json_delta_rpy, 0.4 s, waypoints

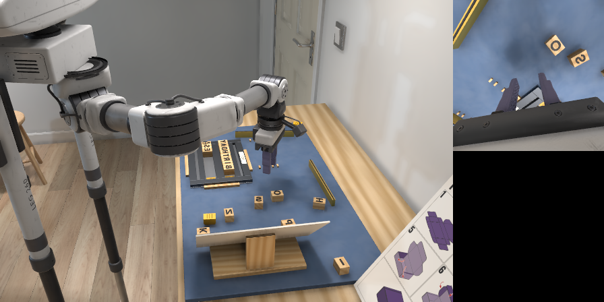R 677 117 76, 0 1 -100, -24 -97 -1, 37. Base. Camera 744 -839 677, -16 85 -50, 98 18 -3

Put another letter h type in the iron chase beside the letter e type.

{"arm": {"position": {"x": 72.7, "y": -43.5, "z": -0.4}, "rotation": {"roll": -0.3, "pitch": -0.2, "yaw": -43.2}}, "base": {"forward": -0.1, "left": -0.1, "turn_left": 0.0}}
